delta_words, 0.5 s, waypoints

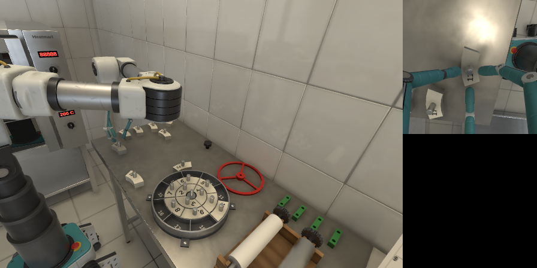R -335 468 719, 0 100 0, -94 0 -33, 32, tips 0 -22 199, 20 11 200, -19 11 199. Base. Camera 543, 4 51 86, 100 -7 0

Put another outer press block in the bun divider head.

R down 26 near 1 tipaway 0 close 13t500506500i492496500m506497500 B500500500
